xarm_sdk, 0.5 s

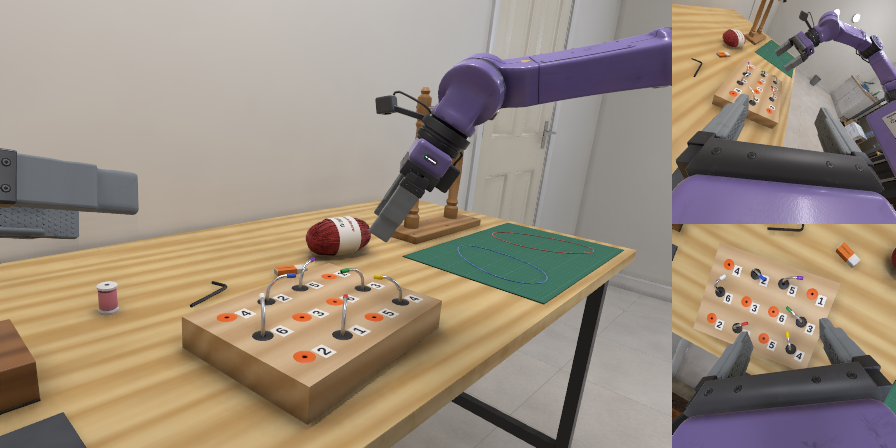R 628 -101 167, 34 34 -88, 72 -70 1, 94. L 541 283 237, 18 -96 -21, -89 -25 39, 94. Camera 157 337 327, 77 -58 -26, -59 -81 6
right.set_servo_cartesian([628.3, -101.3, 167.0, 179.6, -28.7, 45.9])
right.set_gripper_position(850)
left.set_servo_cartesian([540.5, 283.1, 236.6, 118.4, -64.0, -15.2])
left.set_gripper_position(850)

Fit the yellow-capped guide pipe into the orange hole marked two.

right.set_servo_cartesian([629.5, -101.7, 110.9, 179.9, -29.2, 45.8])
right.set_gripper_position(243)
left.set_servo_cartesian([540.3, 283.0, 236.8, 118.4, -64.0, -15.1])
